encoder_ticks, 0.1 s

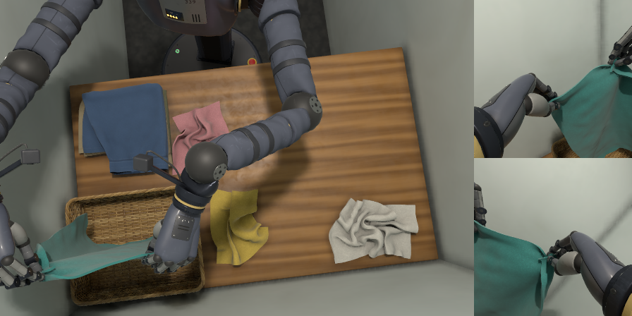R joints 100 15 -37 50 59 -58 -3, 770 -114 547, 58 31 -75, 67 35 66, 0, tips 19 49 121, 23 61 127, 3 54 126, -12 50 122, -28 51 109. L joints 97 23 -53 75 46 -65 59, 727 74 499, 52 -45 -73, -85 -15 -51, 0, tips 16 -40 125, 22 -54 127, 4 -47 126, -13 -47 121, -28 -49 109. Torso joints 639. Base. Camera 579 216 1169, -9 -1 -100, -15 99 0
3181,2221,1622,2619,2722,1384,2014,0,19,49,121,23,61,127,3,54,126,-12,50,122,-28,51,109,3146,2306,1440,2901,2573,1308,2719,0,16,-40,125,22,-54,127,4,-47,126,-13,-47,121,-28,-49,109,639,0,0,2048

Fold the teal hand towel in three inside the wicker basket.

3169,2232,1619,2617,2709,1391,2019,0,21,80,100,19,31,112,4,42,119,-13,50,122,-28,51,109,3174,2274,1403,2883,2517,1290,2709,0,22,-87,96,18,-25,111,6,-34,117,-13,-47,121,-28,-49,109,639,0,0,2048
